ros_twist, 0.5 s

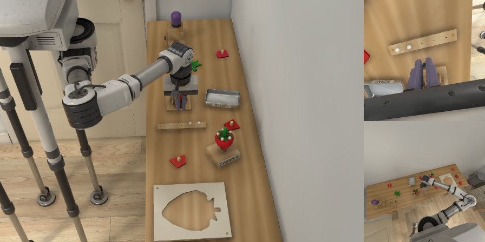R 576 -79 82, 0 0 -100, -100 -6 0, 8. Base. Camera 603 -1155 1133, -2 69 -72, 100 2 -1

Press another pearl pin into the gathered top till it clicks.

twist: {linear: {x: -0.016, y: 0.133, z: 0.063}, angular: {x: 0.01, y: 0.01, z: 0.00}}
gripper: {position: 0.000}
cmd_vel: {linear: {x: 0.000, y: 0.000}, angular: {z: 0.000}}
